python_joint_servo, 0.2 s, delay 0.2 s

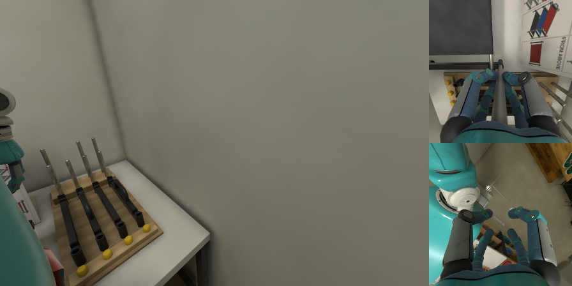R joints 145 65 -19 114 21 113 144, -82 -306 709, -1 -19 -98, -100 0 1, 40, tips 0 -27 123, 27 0 123, 0 27 123, -27 0 123. L joints 9 122 -89 111 -61 24 107, 25 646 183, -20 0 -98, -69 71 14, 11, tips 0 13 123, 14 0 123, 0 -11 122, -10 0 122. Torso joints 607. Base. Head 43 23. Camera 143 63 437, 67 63 -39, 68 -73 0
right.servo_j([2.536, 1.137, -0.323, 1.991, 0.370, 1.964, 2.512])
right.gripper.move(0.040)
right.move_thumb(0.000, -0.027, 0.123)
right.move_index(0.027, 0.000, 0.123)
right.move_middle(0.000, 0.027, 0.123)
right.move_ring(-0.027, 0.000, 0.123)
left.servo_j([0.155, 2.127, -1.547, 1.933, -1.069, 0.422, 1.870])
left.gripper.move(0.011)
left.move_thumb(0.000, 0.013, 0.123)
left.move_index(0.014, 0.000, 0.123)
left.move_middle(0.000, -0.011, 0.122)
left.move_ring(-0.010, 0.000, 0.122)
torso.move(0.607)
base.move(0.000, 0.000, 0.000)
head.move(0.749, 0.401)

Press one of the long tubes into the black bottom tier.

right.servo_j([2.536, 1.137, -0.323, 1.992, 0.370, 1.964, 2.512])
left.servo_j([0.157, 2.135, -1.548, 1.934, -1.061, 0.430, 1.861])
left.gripper.move(0.027)
left.move_thumb(0.000, 0.020, 0.122)
left.move_index(0.021, 0.000, 0.122)
left.move_middle(0.000, -0.020, 0.123)
left.move_ring(-0.020, 0.000, 0.123)
head.move(0.746, 0.401)
